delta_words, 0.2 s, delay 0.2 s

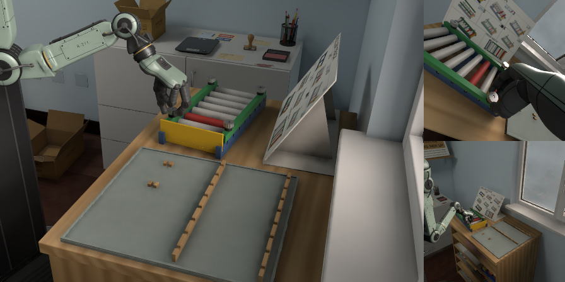R -95 583 1204, -1 100 0, 93 1 -38, 17, tips 11 40 147, 31 77 149, 8 75 147, -14 51 67. Base. Camera 668, 2 49 87, 100 -4 0

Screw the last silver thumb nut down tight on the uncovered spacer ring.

R right 2 up 2 away 1 cw 16 close 16t519525491i497487496m500495499r500501500 B500500500
